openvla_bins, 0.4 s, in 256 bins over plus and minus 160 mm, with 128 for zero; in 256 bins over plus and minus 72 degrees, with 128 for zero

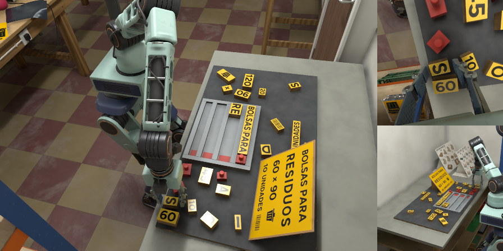R -55 227 901, 8 65 75, 98 8 -17, 60. Base. Camera 869, -8 -66 -75

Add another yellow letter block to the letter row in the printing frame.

128 129 129 128 128 128 59 128 128 128
